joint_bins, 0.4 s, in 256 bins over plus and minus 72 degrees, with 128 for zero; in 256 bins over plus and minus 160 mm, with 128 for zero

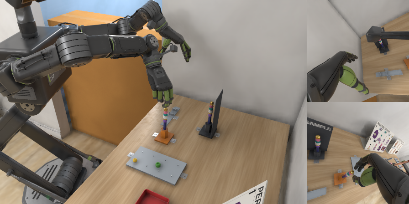R joints 118 10 -120 76 -91 91 -64, 578 -112 963, 1 -1 -100, 55 -84 1, 19, tips 15 30 125, 24 63 125, 6 64 125, -10 40 66, -21 39 60. L joints 91 23 -61 82 56 -97 48, 597 108 1046, 0 0 -100, -100 0 0, 96, tips 15 12 123, 21 -106 124, 4 -106 125, -13 -107 122, -28 -104 102. Torso joints 324. Base. Camera 660 -936 1515, -12 82 -56, 99 14 -1

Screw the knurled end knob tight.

127 130 128 132 124 123 123 50 128 128 128 128 128 128 128 128 128 128 128 128 128 128 128 128 128 128 128 128 128 128 255 128 128 128 128 128 128 128 128 128 128 128 128 128 128 128 128 128 128 128
